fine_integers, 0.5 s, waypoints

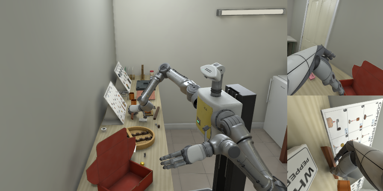R 494 -622 18, -1 -72 -70, 96 -19 19, 7, tips 16 33 134, 17 65 135, 7 47 79, -11 43 70. L 479 433 309, 70 -51 -50, -69 -67 -28, 104, tips 9 10 133, 25 -112 135, 6 -113 135, -11 -113 131. Base. Camera 752 1268 948, -18 -91 -37, -98 20 -2
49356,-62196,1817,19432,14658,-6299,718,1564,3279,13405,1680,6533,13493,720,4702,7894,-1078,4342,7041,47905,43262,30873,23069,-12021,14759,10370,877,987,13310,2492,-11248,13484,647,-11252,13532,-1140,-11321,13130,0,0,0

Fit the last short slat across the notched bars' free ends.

49348,-62192,3556,19432,14661,-6299,0,1665,4687,13009,1859,5333,13152,725,4706,7335,-1076,4344,6516,47919,43244,30874,23059,-12027,14772,10370,877,986,13311,2493,-11249,13484,647,-11251,13532,-1140,-11320,13130,2,10,0
